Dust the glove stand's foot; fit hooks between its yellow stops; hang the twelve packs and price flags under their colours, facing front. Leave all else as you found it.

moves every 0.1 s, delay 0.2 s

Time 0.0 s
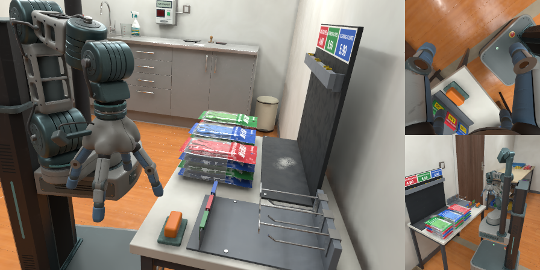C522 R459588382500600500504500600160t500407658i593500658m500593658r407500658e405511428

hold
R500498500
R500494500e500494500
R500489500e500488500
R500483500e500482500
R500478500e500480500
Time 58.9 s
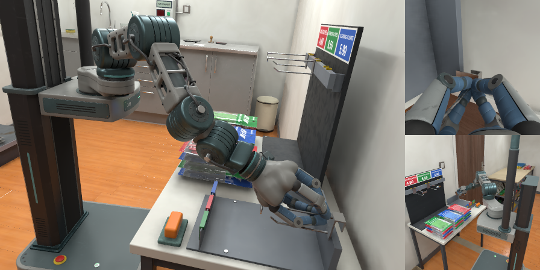C522 R568588375586547483519438424000t500488657i507500656m500506656r489500658e473511421

R498462533
R498462538499499500500
R497463540
R497463540
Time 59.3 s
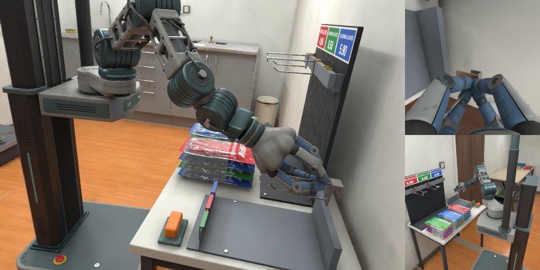C522 R567572387586547482519437424000t500488657i507500656m500506656r489500658e472493430

R497464541
R497464542
R497465542500500501500e485469538
R497464542e483472540
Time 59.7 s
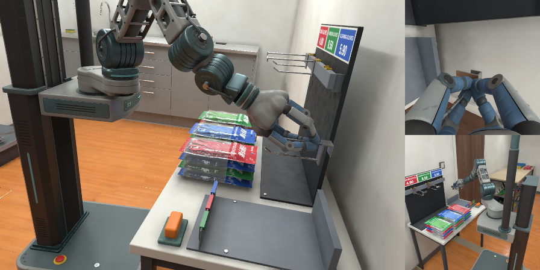C522 R564557404587547482519437425000t500488657i507500656m500506656r489500658e468477444

R497464541
R498464541
R501464541
R502464541
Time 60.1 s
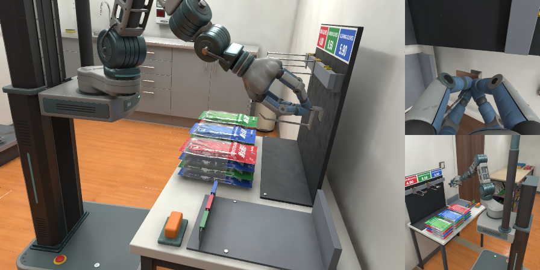C522 R562543421586548482519437425000t500488657i507500656m500506656r489500658e460467461

R506465541
R510466540
R513470537
R515475532
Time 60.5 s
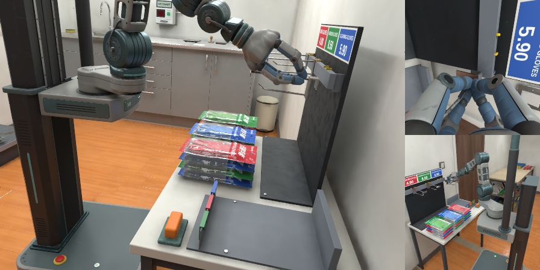C522 R564528438586548482519437425000t500488657i507500656m500506656r489500658e452462477

R515481525
R514486518499500500500
R508492510
hold
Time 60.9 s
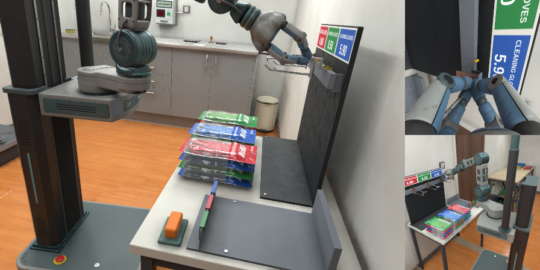C522 R570520449586548482519437425000t500488657i507500656m500506656r489500658e451462485

hold
hold
hold
R506499499500500499500
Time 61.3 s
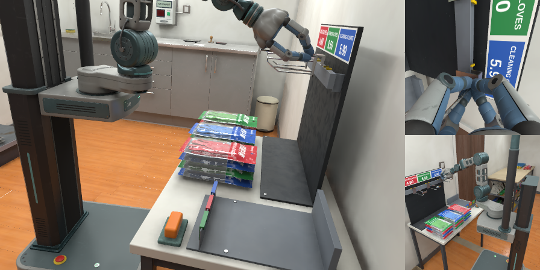C522 R570519450586548482519437425000t500488657i507500656m500506656r489500658e451462485

R512500497
R514501497499499499500
R512502497
R507502498
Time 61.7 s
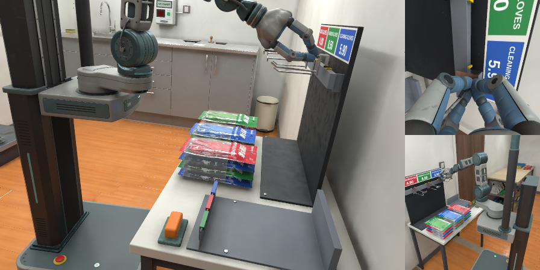C522 R574519449587547482519436426000t500488657i507500656m500506656r489500658e455462484

R503504499
R501506500
R500508501
R500510501
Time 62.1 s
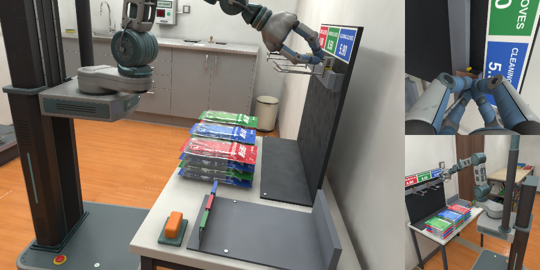C522 R576521449587546482519436426000t500488657i507500656m500506656r489500658e457463483

R499511500
R499511500
R499509500
R500506500
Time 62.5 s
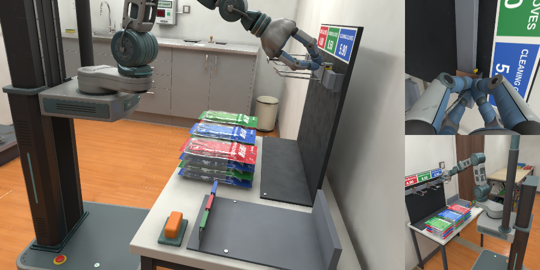C522 R576525449587546482519436426000t500488657i507500656m500506656r489500658e459463483

hold
hold
R499499500
hold
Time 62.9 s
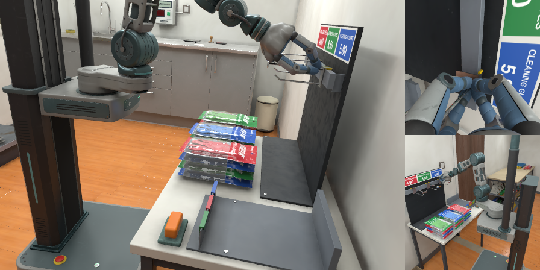C522 R576527449587546482519436426000t500488657i507500656m500506656r489500658e460463482

Rt500507496i491500495m500491495r512500493
R500499500t500501500i499500500m500499500r500500499
R500498500t500498500i502500500m500502500r498500500
Rt500496500i504500500m500504500r496500500
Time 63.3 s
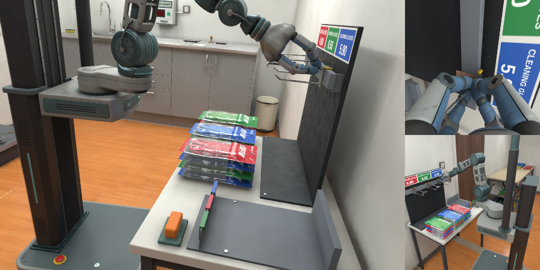C522 R576527449587546482519436426001t500487658i507500656m500507656r488500658e460463482

R500496500t500490499i512500500m500512500r491500499
R500495500t500477498i523500500m500523500r477500498
R499491500t500472499i532500501m500533501r469500499
R500486500t500470501i538500501m500538501r465500500
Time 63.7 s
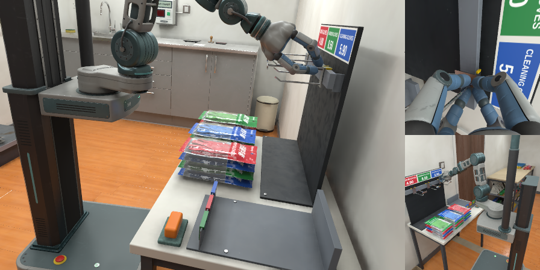C522 R576525449587546482519436426025t500475657i519500656m500519657r477500658e459463482

R498481501500499501500t500465501i540500501m500540500r464500500
R494480503499497503500t500463500i540500500m500540499r463500500
R487482505497493505500t500462499i540500499m500540499r461500499
R480486509495489508500i528500499r473500499
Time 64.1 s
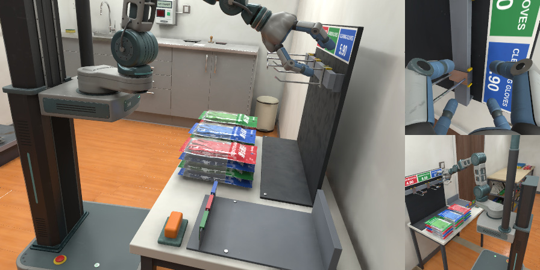C522 R575519449586548484522436427115t500431659i565500659m500565659r434500658e456462484

R474492512494487510500r484500499
R471498515494486511500
R470504517494485511500
R469509517493484511500
